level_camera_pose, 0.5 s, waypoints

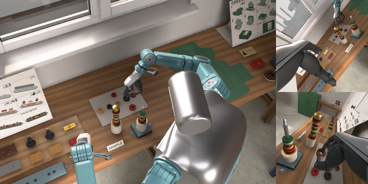R 34 1402 990, 13 94 -33, -93 0 -36, 13, tips 17 27 107, 17 65 108, 6 45 63. L -150 1204 574, 0 100 0, 22 0 -97, 96, tips 15 12 123, 21 -106 124, 4 -106 125. Base. Camera 1558, 3 81 59, 100 -4 0
R509851497513594467407500464013t500500500i500500500m500500500 L462801393500600500522500403096t500500500i500500500m500500500 B500500500

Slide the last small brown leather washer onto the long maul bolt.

R518832477515593468410500456000t500503498i501493497m500500499 L462801394
